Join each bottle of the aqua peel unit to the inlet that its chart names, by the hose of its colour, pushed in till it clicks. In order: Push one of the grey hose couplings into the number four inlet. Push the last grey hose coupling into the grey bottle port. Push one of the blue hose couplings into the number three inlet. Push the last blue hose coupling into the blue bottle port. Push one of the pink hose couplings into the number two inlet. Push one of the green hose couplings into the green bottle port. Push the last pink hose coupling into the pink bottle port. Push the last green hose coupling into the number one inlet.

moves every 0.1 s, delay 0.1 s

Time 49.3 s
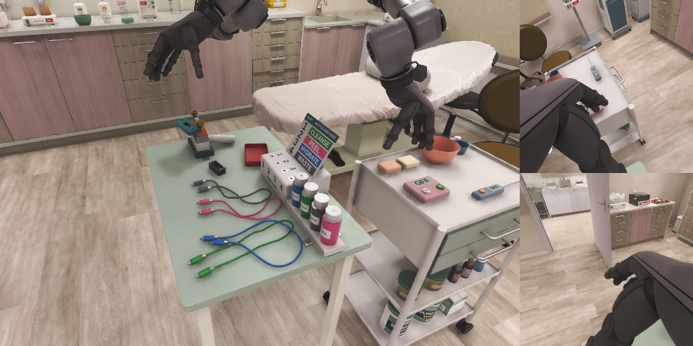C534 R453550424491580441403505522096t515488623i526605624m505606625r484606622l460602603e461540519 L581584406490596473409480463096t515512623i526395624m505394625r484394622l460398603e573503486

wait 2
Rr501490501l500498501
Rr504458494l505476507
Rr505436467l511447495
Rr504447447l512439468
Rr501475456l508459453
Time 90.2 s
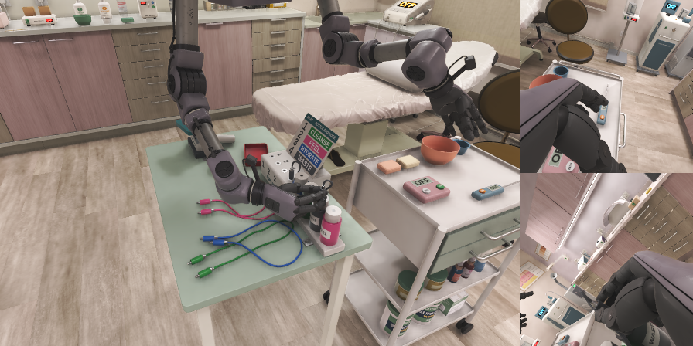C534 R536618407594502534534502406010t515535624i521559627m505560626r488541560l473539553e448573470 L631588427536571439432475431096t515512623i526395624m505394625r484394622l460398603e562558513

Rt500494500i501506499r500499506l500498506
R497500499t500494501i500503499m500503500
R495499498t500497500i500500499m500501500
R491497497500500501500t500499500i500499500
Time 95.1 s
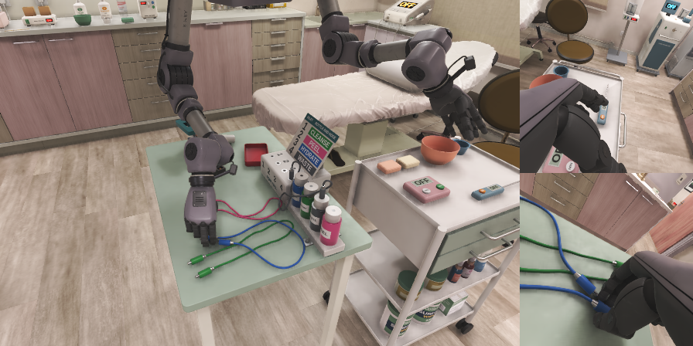C534 R467650399498600500508500400014t514531625i522560626m505560625r489540566l473537559e433576494 L631588427536571439432475431096t515512623i526395624m505394625r484394622l460398603e562558513

Rt501504500i499494500m500495500
Rt501507498i500497499m500498499
Rt503522492i499491496m500492495r500500498l500501498
Rt505536483i499485492m500486491r500500497l500500497
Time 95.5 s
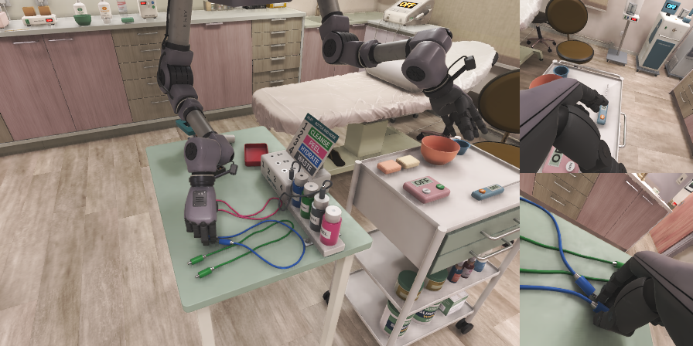C534 R467650399498600500508500400011t514531625i521557626m505557626r489540566l473537559e433576494 L631588427536571439432475431096t515512623i526395624m505394625r484394622l460398603e562558513

Rt506539480i499482491m500483490
Ri498480491m500482490r500500497l500500498
Rr500500497l500500498
Rl500500498
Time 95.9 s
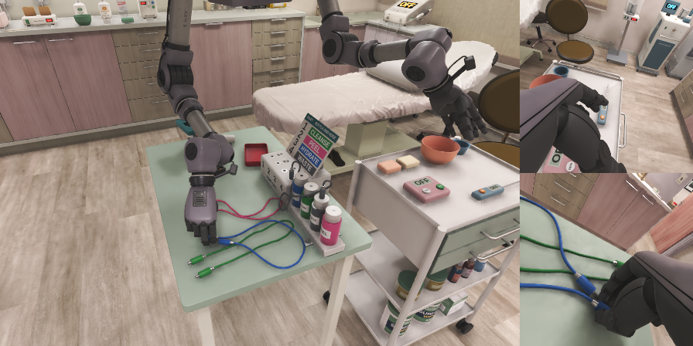C534 R467650399498600500508500400008t514535624i521558625m505557625r489540563l473537556e434576494 L631588427536571439432475431096t515512623i526395624m505394625r484394622l460398603e562558513

Rr500500497l500500498
R500500500
R500495501r500501497l500501498
R501488502501500498500
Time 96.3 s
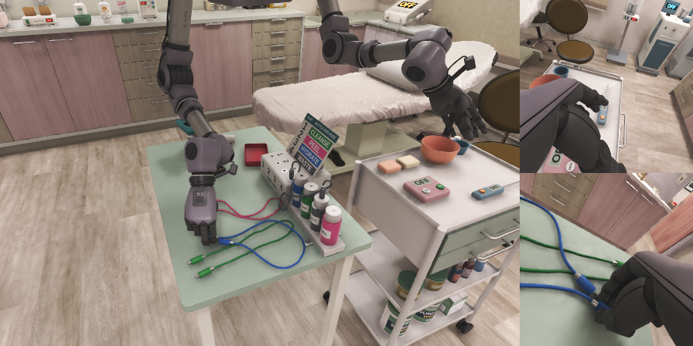C534 R467650399498600500507500400008t514535624i521558625m505557625r489540559l473538554e433576494 L631588427536571439432475431096t515512623i526395624m505394625r484394622l460398603e562558513

R502480505502499493500
R506474510503497487500t505536481r500501498l500501499
R511470518504496481500
R517469525505495476500
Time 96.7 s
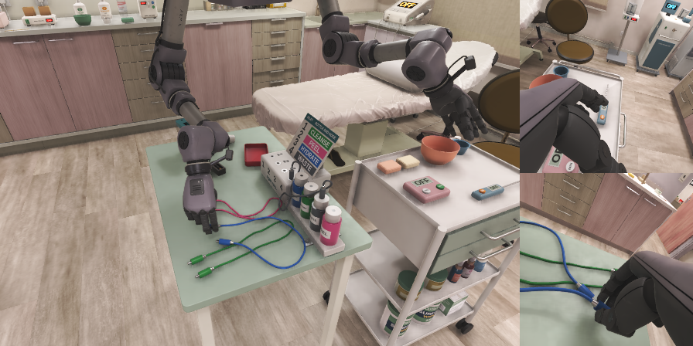C534 R471638404517599504511502401008t514535624i521558625m505557625r488542556l473539552e423573498 L631588427536571439432475431096t515512623i526395624m505394625r484394622l460398603e562558513

R521474530506495474500r500501499l500501499
R523478532506495474500
R525482533506495474500
R526486534506495474500
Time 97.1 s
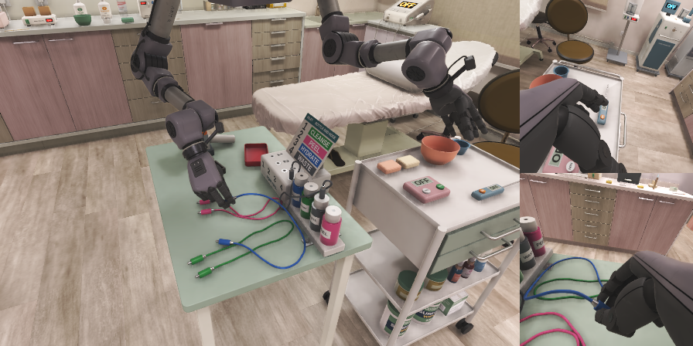C534 R480629416547587512519504402008t514535624i521558625m505557625r488542556l472540551e413568502 L631588427536571439432475431096t515512623i526395624m505394625r484394622l460398603e562558513

R527489534506495474500
R527492534507495474500
R527495533506495475500
R528497533506495475500
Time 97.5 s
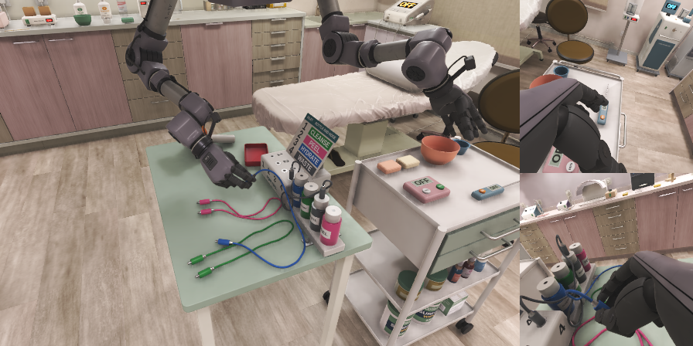C534 R493624432575562524527504404008t514535624i521558625m505557625r488543556l472540551e408565507 L631588427536571439432475431096t515512623i526395624m505394625r484394622l460398603e562558513

R527500532506496477500
R527501530506496477500
R526504527506495477500
R525506523505495475500
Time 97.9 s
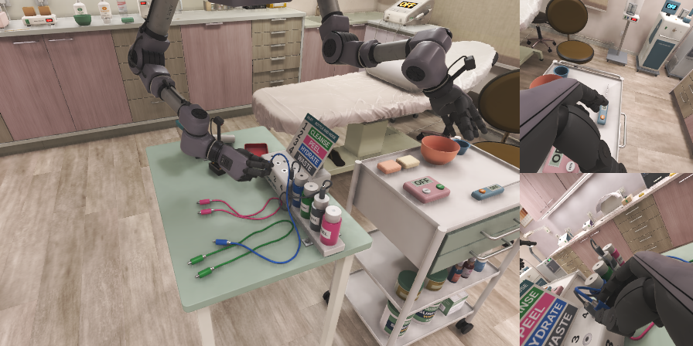C534 R506623446589532532534501406008t514535624i521558625m505557625r488543556l472540551e409566507 L631588427536571439432475431096t515512623i526395624m505394625r484394622l460398603e562558513

R521508517504496478500
R517509513503497484500
R512508509502498491500
R509506506
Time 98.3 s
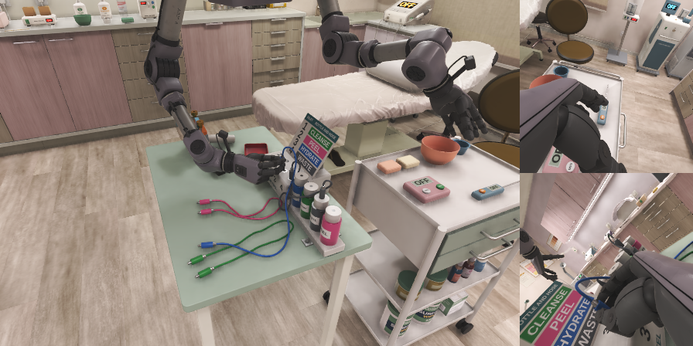C534 R515625453593504538538495408008t514535624i521558625m505557625r488543556l472540551e421572504 L631588427536571439432475431096t515512623i526395624m505394625r484394622l460398603e562558513

R505504502
hold
hold
hold
R500502500
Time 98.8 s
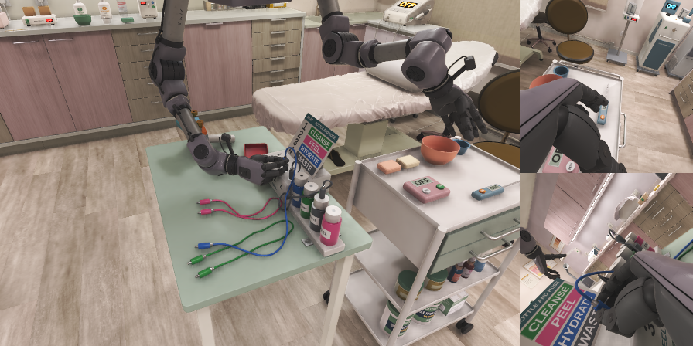C534 R516626454592502538538495408008t514535624i521558625m505557625r488543556l472540551e425574504 L631588427536571439432475431096t515512623i526395624m505394625r484394622l460398603e562558513

R500503500
R500504500
R500504500
R500504500
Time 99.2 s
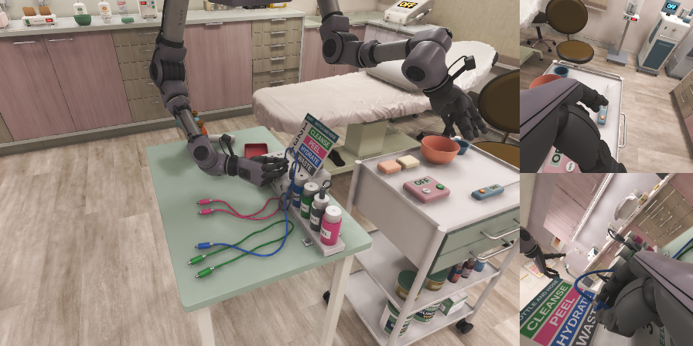C534 R516627454592502538538495408008t514535624i521558625m505557625r488543556l472540551e426574503 L631588427536571439432475431096t515512623i526395624m505394625r484394622l460398603e562558513

R500503500
R500504500
R499504501
R499505502
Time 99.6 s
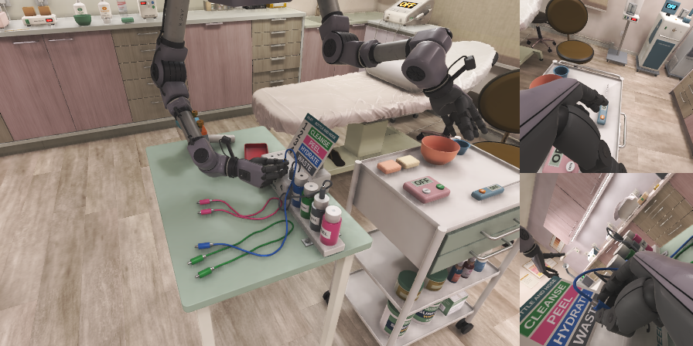C534 R516628454592502538538495408008t514535624i521558625m505557625r488543556l472540551e427574502 L631588427536571439432475431096t515512623i526395624m505394625r484394622l460398603e562558513

hold
R499504502
Rt505536482i498478490
hold
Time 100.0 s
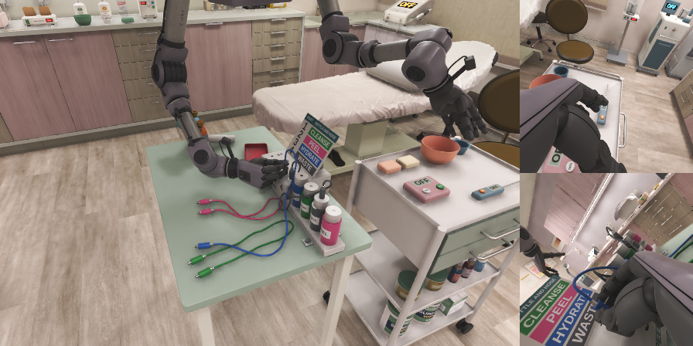C534 R516629454592502538538495408008t515535624i521558625m505557625r488543556l472540551e427574502 L631588427536571439432475431096t515512623i526395624m505394625r484394622l460398603e562558513

hold
R498506504
R497508506
R497510507
R496511509
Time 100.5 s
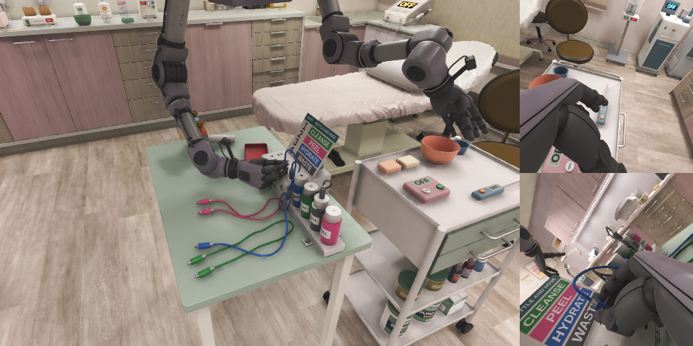C534 R516629455592501538538494408008t515536624i521558625m505558625r488543556l472540551e427574502 L631588426536571439432475431096t515512623i526395624m505394625r484394622l460398603e562558513

R496512509t505536481i498480491
R495513510
hold
R495510511
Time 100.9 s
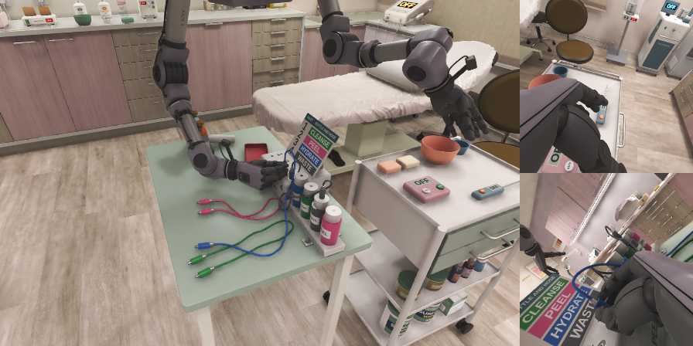C534 R516631455593501538538494408008t516538623i522561626m505560626r488543555l472540551e428575502 L631588426536571439432475431096t515512623i526395624m505394625r484394622l460398603e562558513

hold
hold
hold
R497507508
R498504505
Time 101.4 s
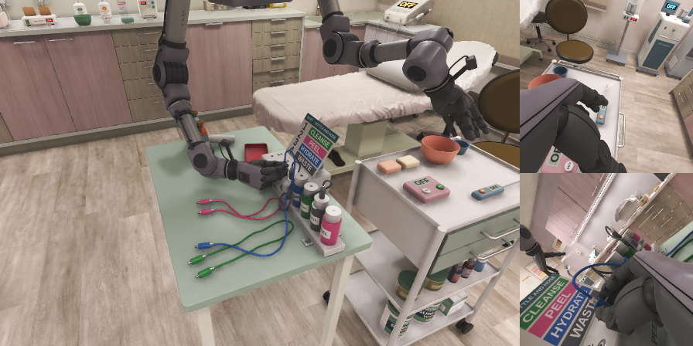C534 R516631455593501538538493408008t516539623i522561626m505561626r488543555l472540551e428575502 L631588426536571439432475431096t515512623i526395624m505394625r484394622l460398603e562558513

R498502503
R499500501
R499500501
hold
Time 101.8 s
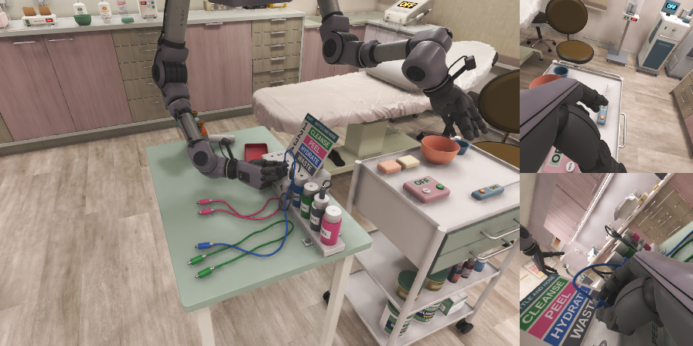C534 R516630455592502538538495408008t515538623i522561626m505561626r488543555l472540551e427575502 L631588427536571439432475431096t515512623i526395624m505394625r484394622l460398603e562558513

hold
Rt503518493i499488496m500489495
Rt500501500i500500501m500499500
Rt500499500i500501500m500501500
hold
Rt500500499i500500499m500500499
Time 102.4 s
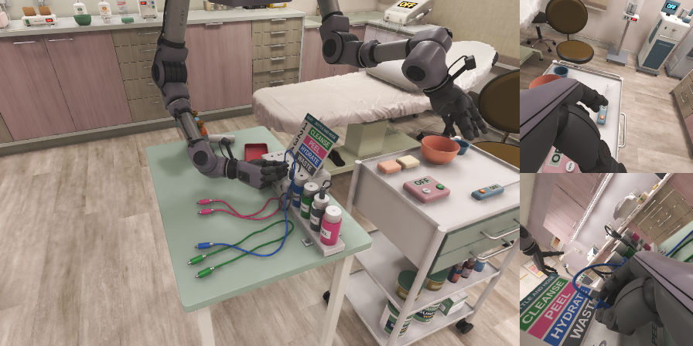C534 R516630455592502538538495408012t514536624i522563627m505563627r488543555l472540551e427574502 L631588427536571439432475431096t515512623i526395624m505394625r484394622l460398603e562558513

Rt500499499i500500499m500500499
Rt500495499i500504499m500504499r500500501
Rt500492501i501506499m500506499r500498505l500499504
Rm500506499r500499505l501498505
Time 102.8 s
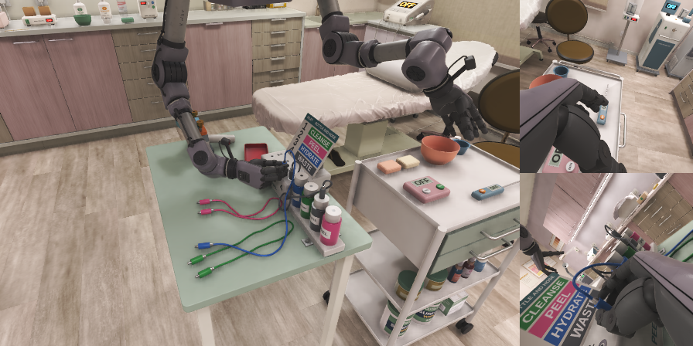C534 R516630455592502538538495408014t514535623i522564626m505564626r488543556l472540551e427574502 L631588427536571439432475431096t515512623i526395624m505394625r484394622l460398603e562558513

Rt501495501i500501500m500502500r500499505l501498506
Rm500498500r500499506l500499504
Ri500498500l500500503
Rr500499504l500500502
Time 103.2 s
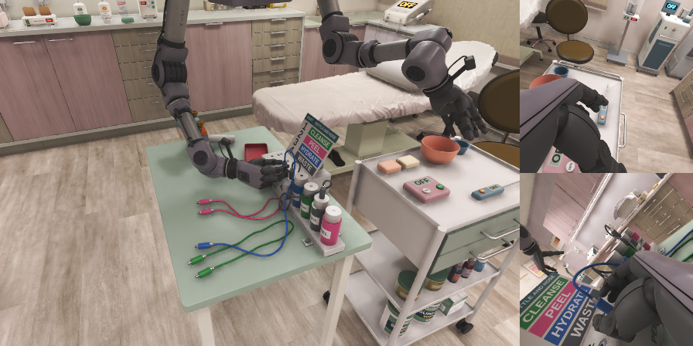C534 R516630455592502538538495408026t515528624i522568625m505569625r489541562l473538557e427574502 L631588427536571439432475431096t515512623i526395624m505394625r484394622l460398603e562558513

hold
hold
R502498498503500500500
R504497496505501500500
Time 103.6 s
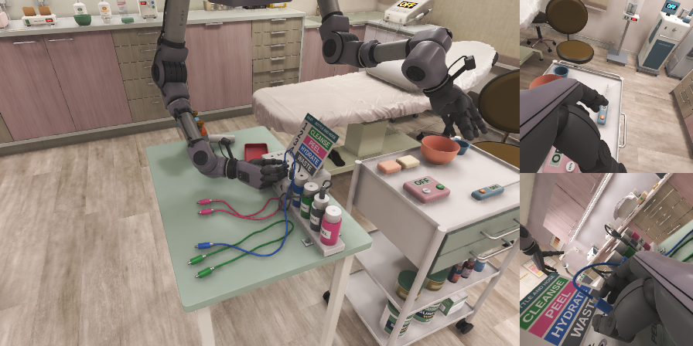C534 R516630455592502538538496408025t515527624i522567625m505567625r489540566l473538559e427574502 L631588427536571439432475431096t515512623i526395624m505394625r484394622l460398603e562558513

R503497496504501500500
R501499499
hold
hold
hold
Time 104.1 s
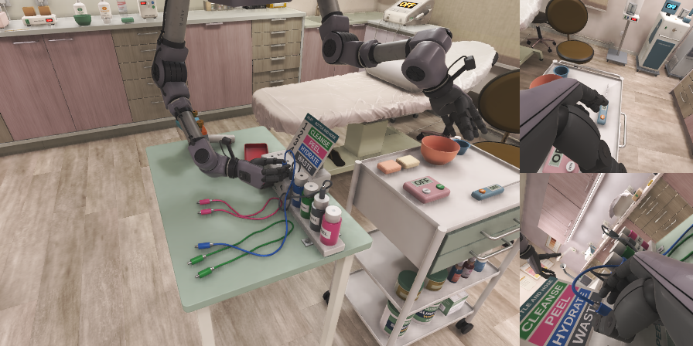C534 R517629454593500538538500407024t515527624i522567625m505566625r489540566l473538559e427574503 L631588427536571439432475431096t515512623i526395624m505394625r484394622l460398603e562558513

hold
R501500500
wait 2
Rt500501500i500496500m500497500
R501500501t500503500i500495500m500496500
Ri500495500m500496500
Rt500503501i500495500m500495500
Rt500503501i500495500m500495500
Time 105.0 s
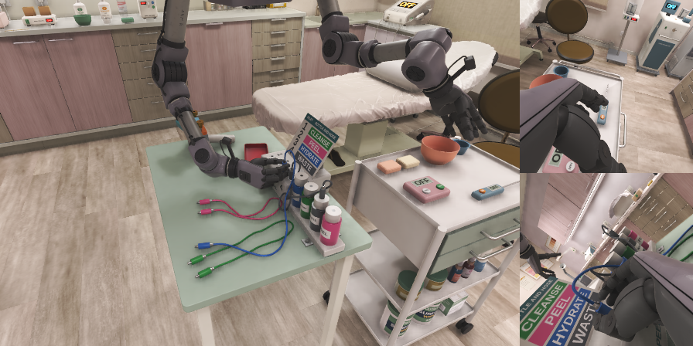C534 R517629454593500537537500407018t515530624i522563625m505563625r489540566l473538559e427574503 L631588427536571439432475431096t515512623i526395624m505394625r484394622l460398603e562558513

Rt500503500i500495500m500495500
Rt499500500i499494500m500495500
Ri499494500m500500499
Rt501515496i499493498m500494497r500500499l500500499
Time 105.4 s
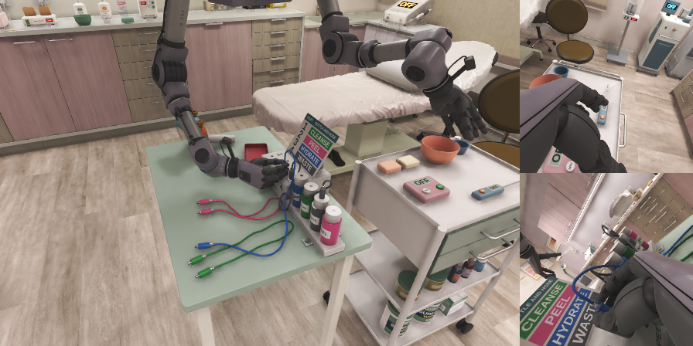C534 R517629454593500538538500407013t515530625i521557626m505558626r489540566l473538559e427574503 L631588427536571439432475431096t515512623i526395624m505394625r484394622l460398603e562558513

Rt504530488i499488494m500488493r500500497l500500498
Rt506540480i499482490m500483491
Rt505538481m500483491r500500497l500500497
Ri498480491m500482491r500500497
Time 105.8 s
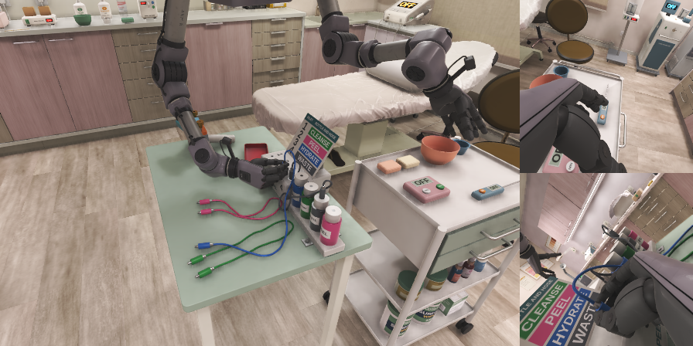C534 R517629454593500538538500407009t515534624i521557625m505557624r489540564l473538558e427574503 L631588427536571439432475431096t515512623i526395624m505394625r484394622l460398603e562558513

Rl500500498
Rr500500497l500500498
hold
Rr500501497l500501498
R501501501
R501503502
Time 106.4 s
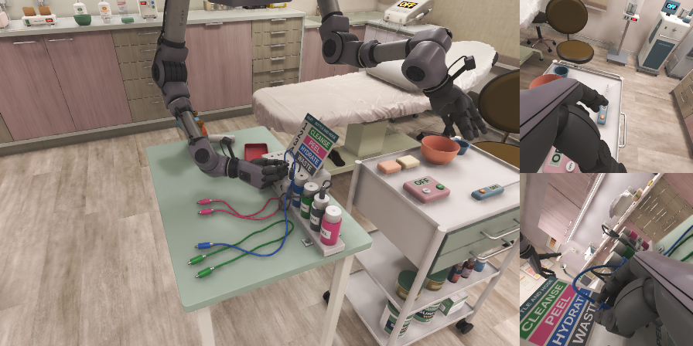C534 R517629454593500538538500407008t515534624i521557625m505557625r488541559l473538554e427574503 L631588427536571439432475431096t515512623i526395624m505394625r484394622l460398603e562558513

R501505502r500501498l500501498
R500507503
R500509504
R500510505t504536482i498479490r500501499l500501499
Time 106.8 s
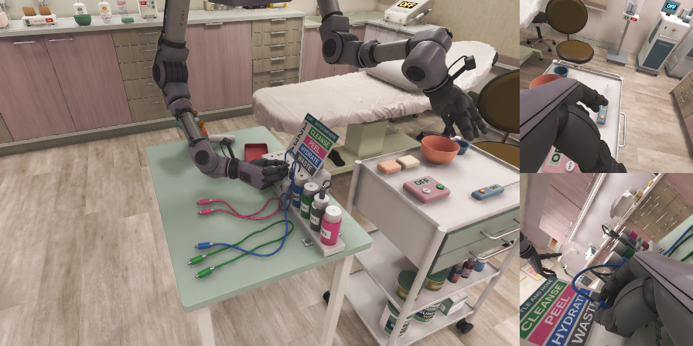C534 R517630454593500538538499407008t516534624i521558626m505557625r488542557l472539552e428575502 L631588426536571439432475431096t515512623i526395624m505394625r484394622l460398603e562558513

R500510505
R500510506
hold
hold
R500507505
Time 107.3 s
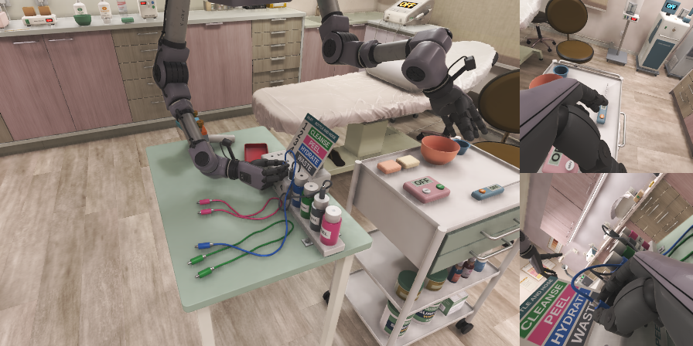C534 R517630454593499538537498407008t517534624i521558626m505557625r488543556l472540551e429575502 L631588426536571439432475431096t515512623i526395624m505394625r484394622l460398603e562558513

R500504503
R500502502
R500500501
hold
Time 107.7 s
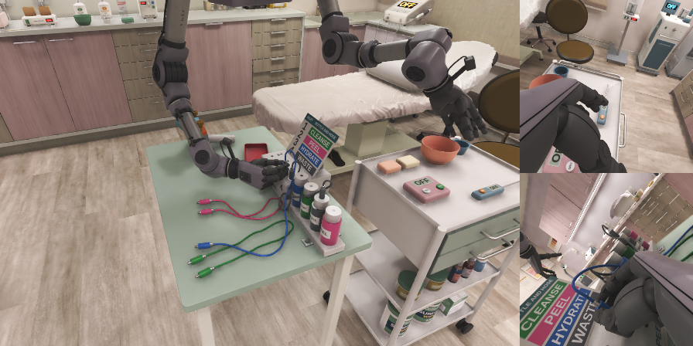C534 R517630454593500538538500407008t516534624i521558625m505557625r488543556l472540551e428575503 L631588427536571439432475431096t515512623i526395624m505394625r484394622l460398603e562558513

hold
Rt503528488i499485494m500486494
Rt501510497i500495498m500495498
Rt500499500i500501500m500500499
Rm500501500
Rt500499500
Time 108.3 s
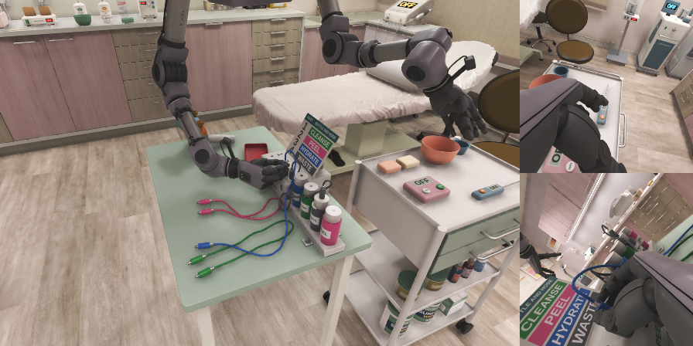C534 R517630454593500538538500407011t516533624i522559626m505559625r488543556l472540551e428575503 L631588427536571439432475431096t515512623i526395624m505394625r484394622l460398603e562558513

Ri500501500m500501500
Rt500498500i500503500m500502500
Rt499494500i501508500m500507500r500499502l500499502
Rt499493500m500508500r500497505l500499504
Rt499496500i500504499m500505500r500498509l500499504
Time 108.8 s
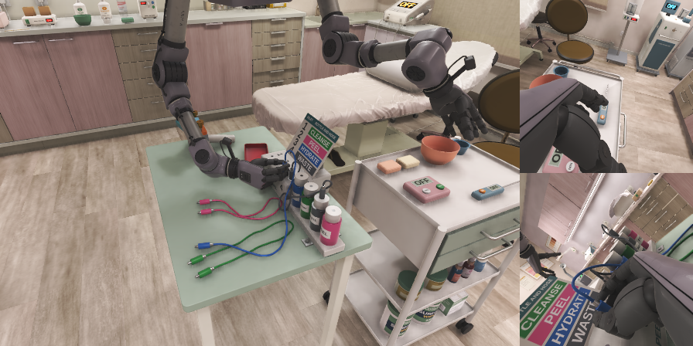C534 R517630454593500538538500407017t516530624i522563626m505562625r488543556l472540551e428575503 L631588427536571439432475431096t515512623i526395624m505394625r484394622l460398603e562558513

Rt500499500l500499505
Rt500501500r500500506l500499504
Rr500500507l500499504
hold
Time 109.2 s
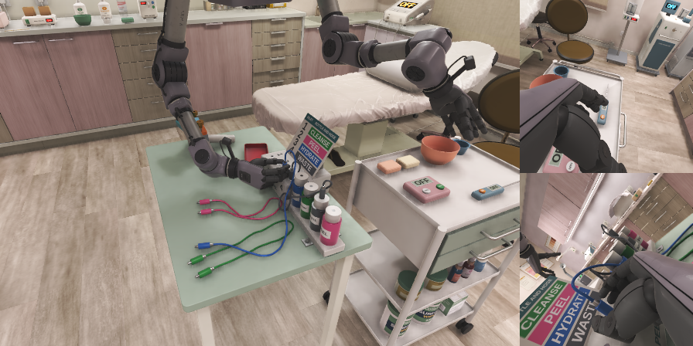C534 R517630454593501537537500407025t515526624i522567625m505567625r489540566l473538558e427574503 L631588427536571439432475431096t515512623i526395624m505394625r484394622l460398603e562558513

hold
R501499499r500500503
R501498499
hold
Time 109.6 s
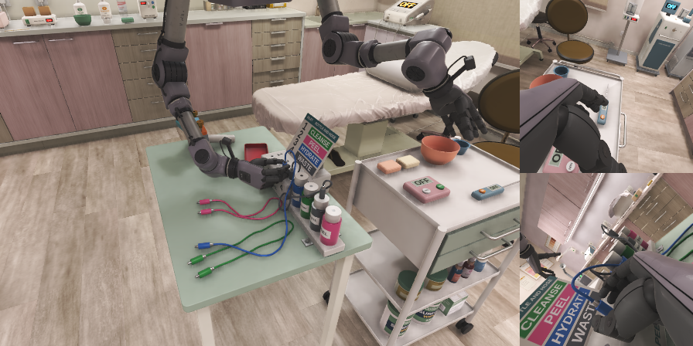C534 R517630454593500537537500407025t515527624i522567625m505567625r489540571l473538559e427574503 L631588427536571439432475431096t515512623i526395624m505394625r484394622l460398603e562558513

hold
Rr500501500
Rr500501499
Rt500501500m500499500r500501496
Rt500505500i500497500m500495500r500500495
hold
Rt500504500i500497500m500495500
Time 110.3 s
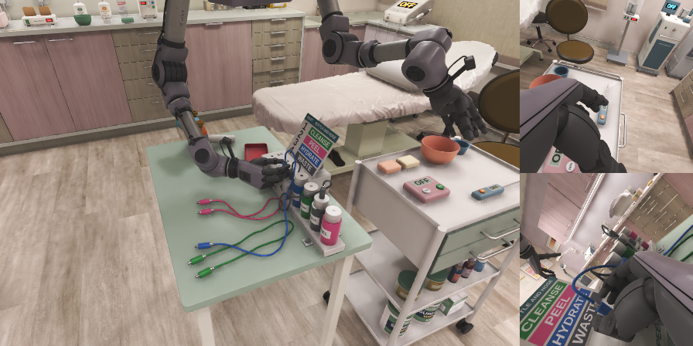C534 R517629454593500538538500407023t515528624i522566625m505565625r489541568l473538559e427574503 L631588427536571439432475431096t515512623i526395624m505394625r484394622l460398603e562558513

Rt500504500i500497500m500495500
Rt500504500i500497500m500495500
Rt500499500i500497500m500495500
Ri500496501m500500499
